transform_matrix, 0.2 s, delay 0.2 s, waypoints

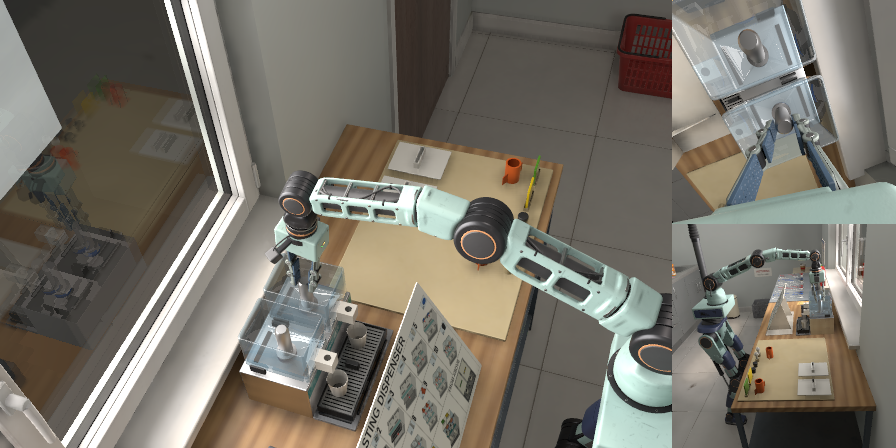R 743 -24 234, 9 0 -100, 99 -10 9, 29. Base. Camera 203 870 1583, 30 -59 -75, -93 -36 -8
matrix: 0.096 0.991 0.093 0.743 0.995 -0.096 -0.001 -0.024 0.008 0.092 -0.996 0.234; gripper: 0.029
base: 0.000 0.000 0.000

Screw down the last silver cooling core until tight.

matrix: 0.809 0.580 0.097 0.744 0.583 -0.812 -0.006 -0.023 0.075 0.061 -0.995 0.235; gripper: 0.025
